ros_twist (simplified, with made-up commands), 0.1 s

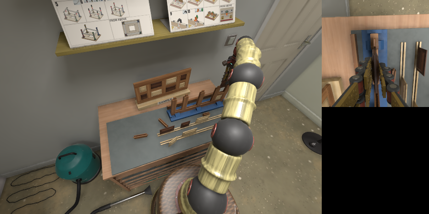R 584 -560 274, -1 0 -100, -100 3 1, 13. Camera 49 157 945, 57 -22 -79, -36 -93 0

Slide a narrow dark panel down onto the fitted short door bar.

twist: {linear: {x: -0.002, y: 0.002, z: -0.020}, angular: {x: 0.00, y: 0.00, z: 0.00}}
gripper: {position: 0.007}
